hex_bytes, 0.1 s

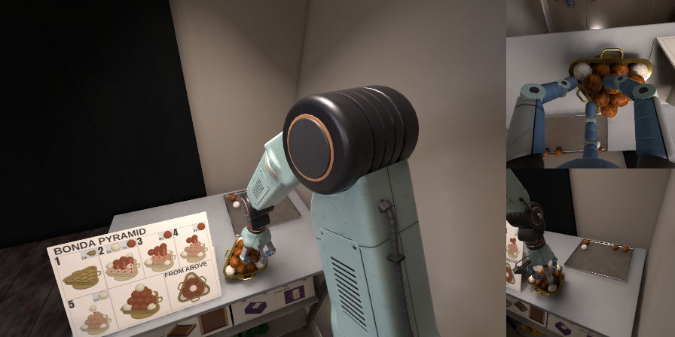R 9 634 367, 0 100 0, -96 0 29, 43, tips 0 -30 146, 26 14 146, -25 15 146. Base. Camera 739, 0 59 81, 100 0 0

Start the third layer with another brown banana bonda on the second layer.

77F8617B57F47E17C7AA9800800800800800800800800800800800800
